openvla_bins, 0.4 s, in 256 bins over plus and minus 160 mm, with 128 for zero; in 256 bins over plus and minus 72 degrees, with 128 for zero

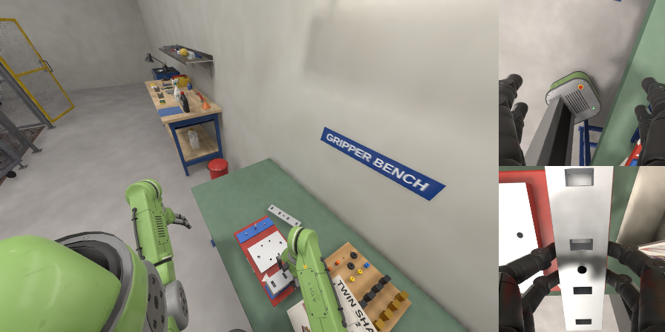R 158 417 651, 0 77 64, 51 55 -66, 43, tips 18 -29 146, 18 30 146, -18 30 146, -18 -29 146. L -321 276 670, 0 77 64, 76 -42 50, 126, tips 18 74 147, 18 -74 147, -18 -74 147, -18 74 147. Base. Camera 887, 0 -77 -64

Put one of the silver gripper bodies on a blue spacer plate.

128 134 133 128 128 128 57 128 128 128 128 128 128 128 128 128 128 128 128 128 128 128 128 128 128 255 128 128 128 128 128 128 128 128 128 128 128 128 128 128 128
